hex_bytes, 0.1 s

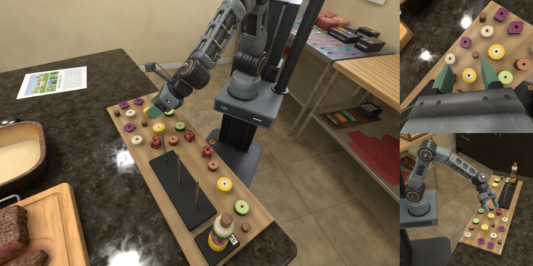R -134 429 505, -71 70 -1, 7 8 99, 56. Base. Camera 552, 4 74 68, 100 -5 0

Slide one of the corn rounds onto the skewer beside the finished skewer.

7E47FB85E8117FC795677800800800
